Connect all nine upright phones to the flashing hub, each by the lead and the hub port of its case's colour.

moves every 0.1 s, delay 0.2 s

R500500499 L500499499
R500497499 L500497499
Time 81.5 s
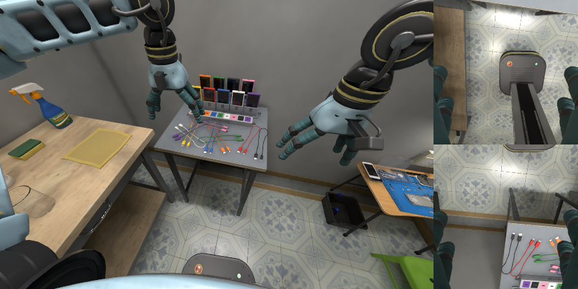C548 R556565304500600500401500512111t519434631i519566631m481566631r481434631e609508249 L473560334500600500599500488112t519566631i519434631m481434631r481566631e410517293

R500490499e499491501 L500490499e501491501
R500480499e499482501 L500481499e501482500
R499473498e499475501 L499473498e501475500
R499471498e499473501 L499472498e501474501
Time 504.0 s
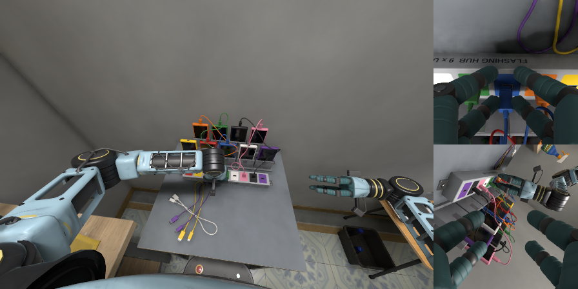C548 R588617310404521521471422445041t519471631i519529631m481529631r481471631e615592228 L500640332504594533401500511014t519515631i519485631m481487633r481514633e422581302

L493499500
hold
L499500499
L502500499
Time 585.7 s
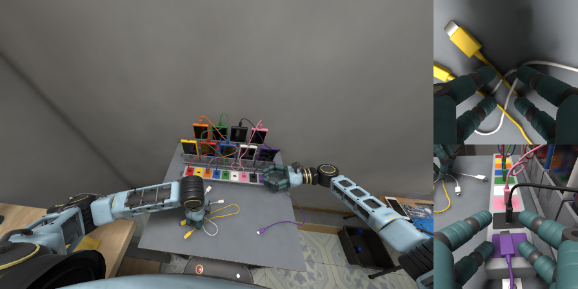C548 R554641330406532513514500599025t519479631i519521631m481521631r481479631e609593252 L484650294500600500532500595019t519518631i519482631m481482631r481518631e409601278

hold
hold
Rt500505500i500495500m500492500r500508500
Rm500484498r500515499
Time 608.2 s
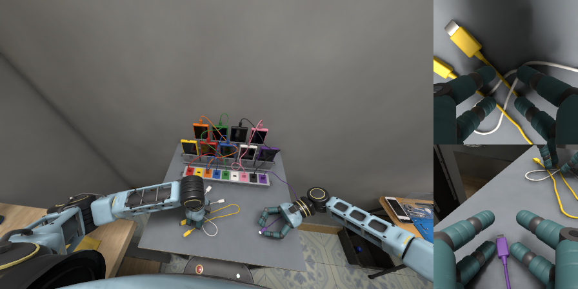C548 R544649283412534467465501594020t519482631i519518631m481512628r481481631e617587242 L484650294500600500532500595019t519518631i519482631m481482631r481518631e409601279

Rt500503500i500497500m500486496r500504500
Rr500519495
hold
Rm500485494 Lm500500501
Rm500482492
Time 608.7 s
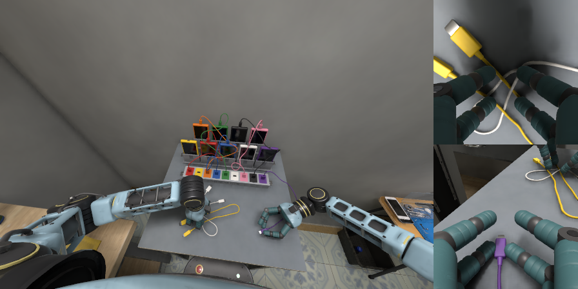C548 R544649283412534467465501594015t519484631i519516631m481506627r481482632e617587243 L484650294500600500532500595019t519518631i519482631m481482631r481518631e409601279

Rm500482491
hold
Rm500484492r500519493
hold
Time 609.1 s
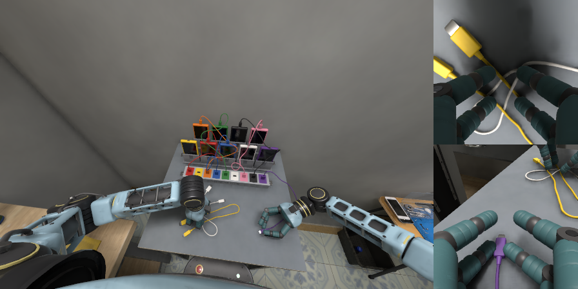C548 R544649283412534467465501594015t519484631i519515631m481504628r481482632e617587242 L484650294500600500532500595019t519518631i519482631m481482632r481518631e409601279

hold
R498487499 Lm500501499
R498471500503500499500
R496455505513499494500
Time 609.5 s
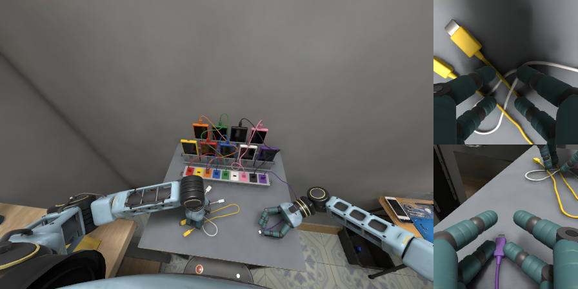C548 R544648283412534467465501594014t519484631i519515631m481504628r481481633e617587242 L484650294500600500532500595019t519518631i519482631m481482632r481518631e409601278

R494449511524497488500
R489451520532494483500
R485457529536492480500
R482463538537490478500
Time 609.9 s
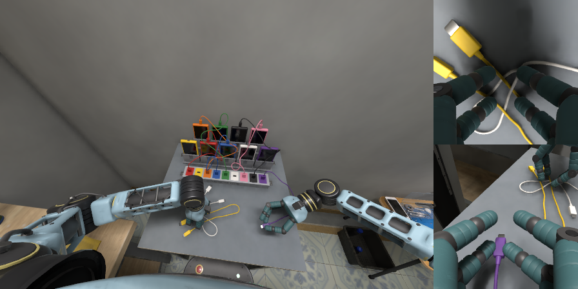C548 R543633287418551474461485591014t519484631i519515631m481504628r481481633e623577239 L484650294500600500532500595019t519518631i519482631m481483631r481518631e409601279

R481468543536488477500
R481470549535486476500e487501543
R482470552533485474500
R484470555531483472500
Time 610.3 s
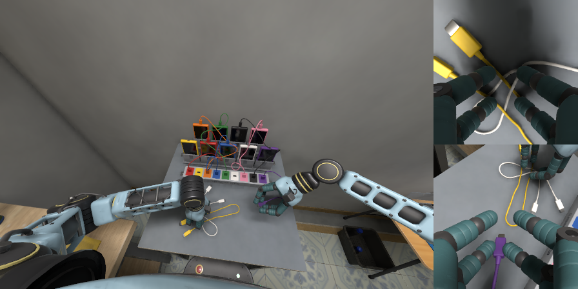C548 R537623301438578491443463573014t519484631i519515631m481504628r481481633e621575248 L484650294500600500532500595019t519518631i519482631m481483631r481518631e409601278

R487470557529482470500
R491471558526481468500 Lm500500501
R496472558524480466500
R505475556521480465500
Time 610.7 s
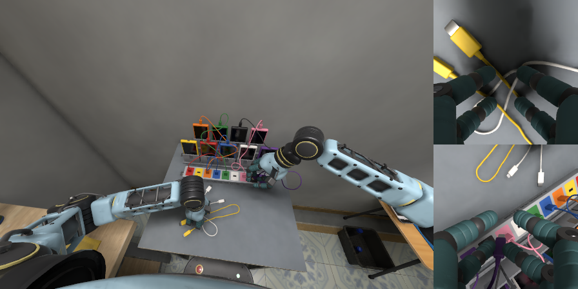C548 R534613320466594510418465545014t519484631i519515631m481504628r481481633e612574268 L484650294500600500532500595019t519518631i519482631m481483631r481518631e409601278

R515478554519480464500
R532487546514483468500 Lm500499500
R545496537510486473500
R549505523506492483500e512489493
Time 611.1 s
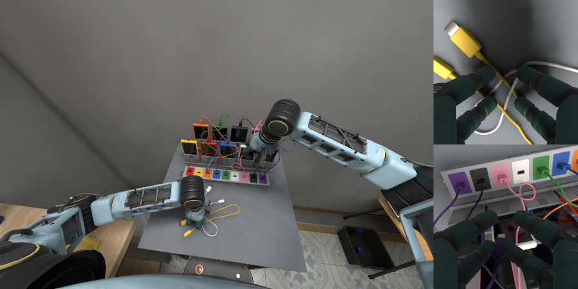C548 R538606339500596528402494519014t519484631i519515631m481504628r481481633e601566281 L484650294500600500532500595019t519518631i519482631m481483631r481518631e409601278

R544510511503496491500
R530510503
hold
hold
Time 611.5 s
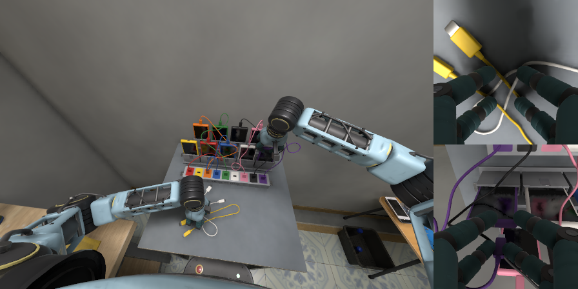C548 R553607345511593534401508512014t519484631i519515631m481504628r481481633e605563278 L484650294500600500532500595019t519518631i519482631m481482631r481518631e409601278

hold
hold
hold
hold
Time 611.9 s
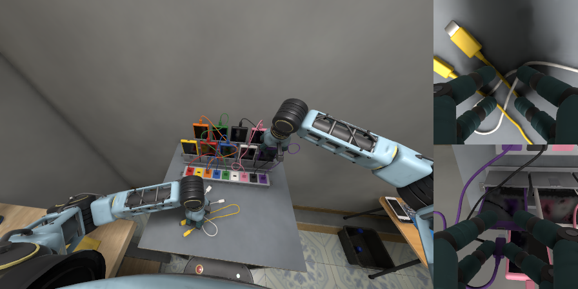C548 R554608345512593534401508512014t519484631i519515631m481504628r481481633e606563278 L484650294500600500532500595019t519518631i519482631m481482631r481518631e409601278

hold
R500499498
hold
hold
hold
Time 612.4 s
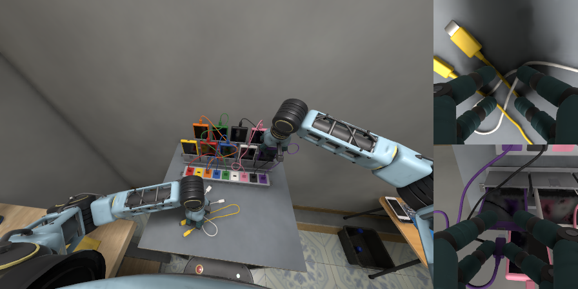C548 R554608345512593534401508512014t519484631i519515631m481504628r481481633e606563278 L484650294500600500532500595019t519518631i519482631m481482631r481518631e409601278

R500500499
R500500499499498500500
R501501499499497499500
R501501498498496499500
R501502498498496499500
R501503498499497499500
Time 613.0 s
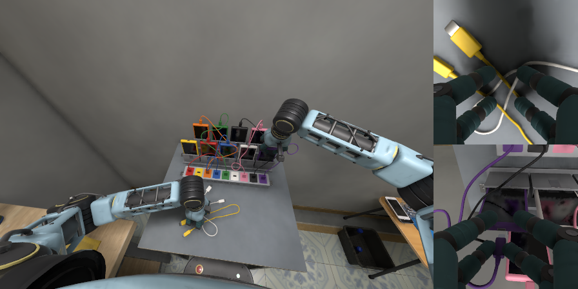C548 R554608345512594533401509510014t519484631i519515631m481504628r481481633e606563278 L484650294500600500532500595019t519518631i519482631m481482631r481518631e409601278

R500504499
R500504499
R500504499 Lm500499499
R500504499
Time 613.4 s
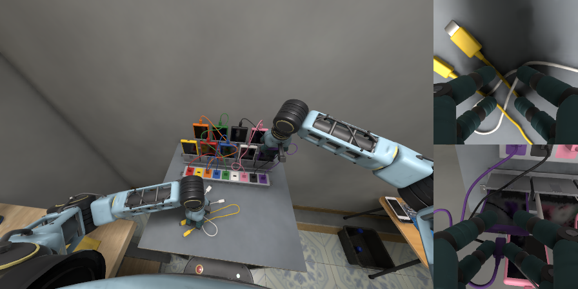C548 R555610345512594532401510507014t519484631i519515631m481504628r481481633e606564277 L484650294500600500532500595019t519518631i519482631m481482631r481518631e409601278

R500504499
hold
hold
Lm500500501
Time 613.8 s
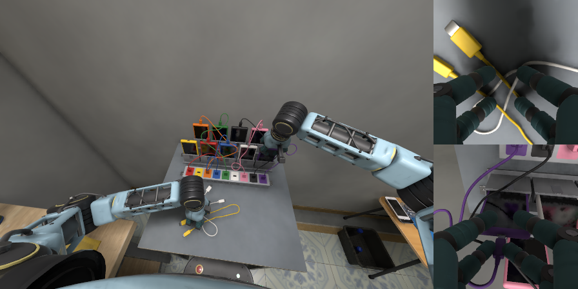C548 R555611345512594532401510507014t519484631i519515631m481504628r481481633e606564277 L484650294500600500532500595019t519518631i519482631m481482630r481518631e409601278

hold
hold
hold
hold
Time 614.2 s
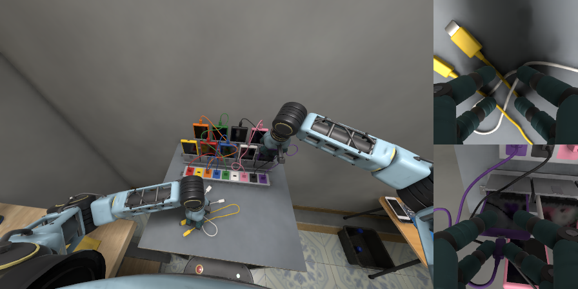C548 R555611345512594533401510507014t519484631i519515631m481504628r481481633e606564278 L484650294500600500532500595019t519518631i519482631m481482631r481518631e409601278

R500502499499499500500
R500502499498498499500
R500503500497499498500
R499503500498504498500 Lm500501500
R498503501499509499500
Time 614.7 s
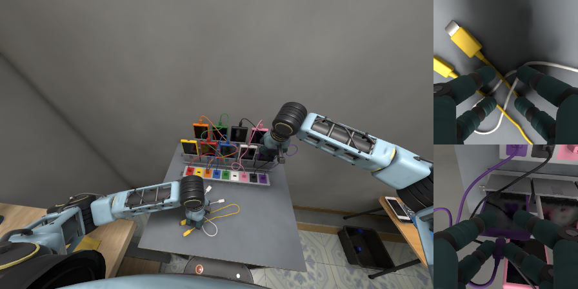C548 R555611345512594532401511506014t519484631i519515631m481503628r481481633e606564278 L484650294500600500532500595019t519518631i519482631m481482631r481518631e409601278

R497503501499512500500
hold
R500504500499500500500 Lm500500501
R501504499500495500500
